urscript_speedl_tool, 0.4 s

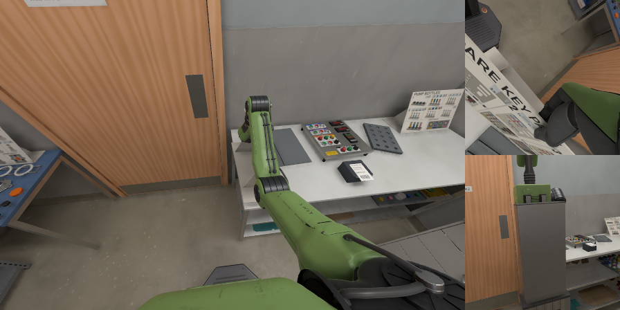R 103 507 530, 49 75 44, -80 59 -10, 0, tips 16 38 124, 22 51 126, 6 50 124, -10 43 55. Base. Camera 821, 0 76 65, 100 0 0

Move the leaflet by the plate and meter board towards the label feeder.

speedl(in_tool([0.000, -0.008, 0.005, 0.02, 0.19, 0.28]), a=5)
rq_move(255)
set_thumb([-0.004, 0.001, -0.002])
set_index([0.000, 0.000, 0.000])
set_middle([0.000, 0.000, 0.000])
set_ring([0.000, 0.000, 0.000])
set_base([0.000, 0.000, 0.000])
